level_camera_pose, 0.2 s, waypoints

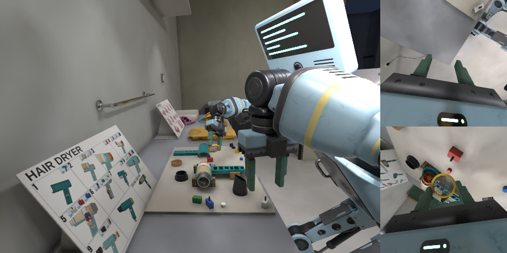R 103 318 889, -19 74 -64, 69 56 45, 57. L 156 229 385, 0 100 0, 99 0 15, 58. Base. Camera 424, -1 23 97, 100 5 0
R526580472481574436569556545057 L539557346500600500599500515058 B500500500

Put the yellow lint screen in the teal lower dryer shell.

R517576460488555417594534509054 L539557346501600500599499515058
